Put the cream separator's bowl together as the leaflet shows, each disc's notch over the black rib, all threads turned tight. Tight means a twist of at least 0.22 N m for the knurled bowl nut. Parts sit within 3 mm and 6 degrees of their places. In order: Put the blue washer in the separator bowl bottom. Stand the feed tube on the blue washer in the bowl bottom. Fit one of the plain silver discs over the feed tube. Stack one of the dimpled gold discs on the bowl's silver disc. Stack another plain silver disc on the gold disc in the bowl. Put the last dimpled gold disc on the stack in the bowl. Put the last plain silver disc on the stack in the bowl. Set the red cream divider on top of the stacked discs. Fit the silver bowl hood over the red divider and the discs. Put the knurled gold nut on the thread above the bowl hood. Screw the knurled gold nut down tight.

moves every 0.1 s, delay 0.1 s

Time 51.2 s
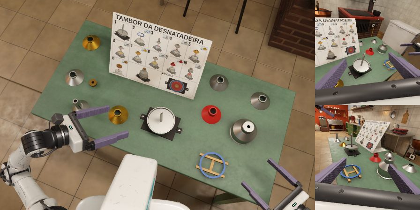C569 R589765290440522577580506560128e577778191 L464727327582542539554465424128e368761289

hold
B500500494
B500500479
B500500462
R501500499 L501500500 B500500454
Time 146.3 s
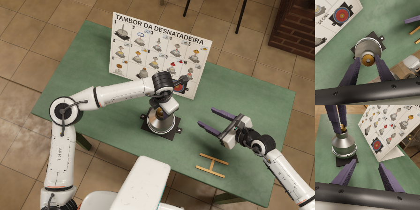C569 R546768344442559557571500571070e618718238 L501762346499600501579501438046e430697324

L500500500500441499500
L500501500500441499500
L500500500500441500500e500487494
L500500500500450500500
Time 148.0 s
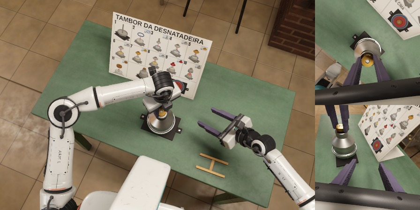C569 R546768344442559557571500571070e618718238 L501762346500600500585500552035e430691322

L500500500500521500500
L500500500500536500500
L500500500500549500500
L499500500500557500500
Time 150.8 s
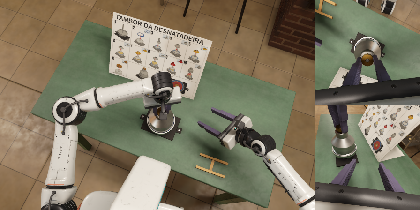C569 R546768344442559557571501571070e618718238 L501762346500600501402500482035e429706327

L499500500500500501500
hold
hold
L499500500500500500524
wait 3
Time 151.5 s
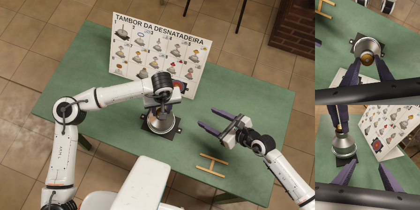C569 R546768344442559557571500571070e618718238 L501762346500600501402500482059e429706327

L501499500
L501496500
L500491500
L500484500500498500500
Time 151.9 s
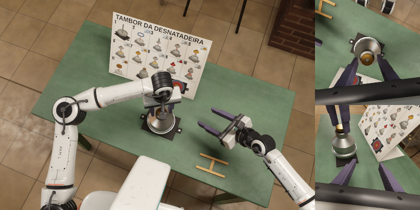C569 R546768344442559557571500571070e618718238 L501761346500600501402500482059e429705327

L499480499501495498500
L496484497503487494500
L493491496504476490500
L491496495504467485500e456497497
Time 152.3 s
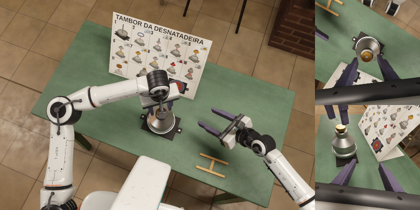C569 R546768344442559557571501571070e618718238 L500754345508600505408509463059e422702326

L489498494503462481500
L488498493500460478500
L488498493497460477500
L488498493495461476500
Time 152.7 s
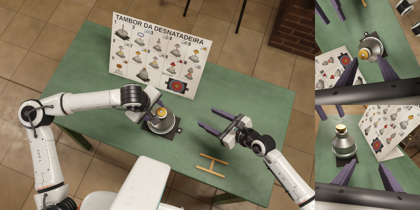C569 R546768344442559557571501571070e618718238 L495753343532593519450533420059e400704323

L488498493493462474500
L488498492490463473500
L488497492488465472500
L488496493487468471500e458517473
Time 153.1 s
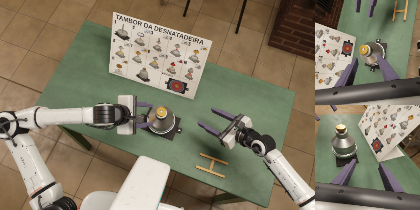C569 R546768344442559557571501571070e618718238 L489752340553579531514528405059e380711315

L488497493486472472500
L491498494488480479500
L495499497492488486500
L498500499496494493500
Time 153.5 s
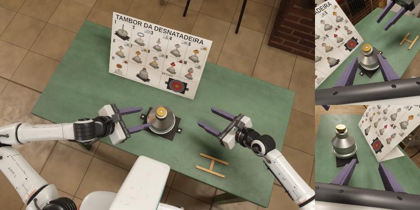C569 R546768344442559557571501571070e618718238 L485751337566565539548503413059e367718305

L499500500498498498500
hold
hold
hold
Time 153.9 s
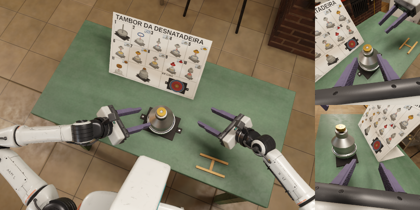C569 R546768344442559557571501571070e618718238 L485751337566564539550500413059e367718304

hold
hold
hold
hold
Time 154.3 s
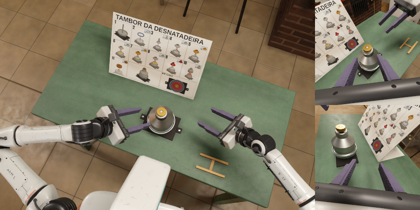C569 R546768344442559557571500571070e618718238 L485751337566564539550500413059e367718304

hold
hold
hold
hold
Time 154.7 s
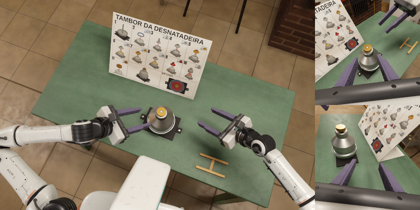C569 R546768344442559557571500571070e618718238 L485751337566564539550500413059e367718304

done
